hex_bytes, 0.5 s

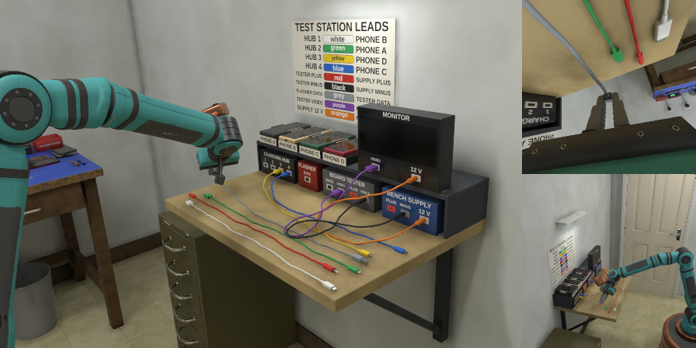R -173 460 1392, -25 64 72, -95 0 -32, 13. Camera 535, -2 33 94, 100 7 0

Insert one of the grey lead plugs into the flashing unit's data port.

76A679654AA37FFA37FFF
